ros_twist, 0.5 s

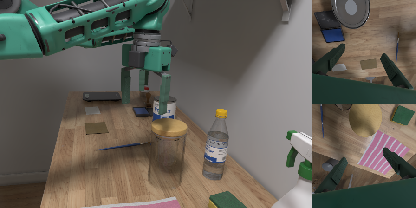R 400 40 252, 0 0 -100, 79 -61 0, 104. L 403 524 187, 0 0 -100, -14 -99 0, 104. Base. Camera 392 -558 435, 6 95 -29, 100 -5 6

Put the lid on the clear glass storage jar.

finished: true
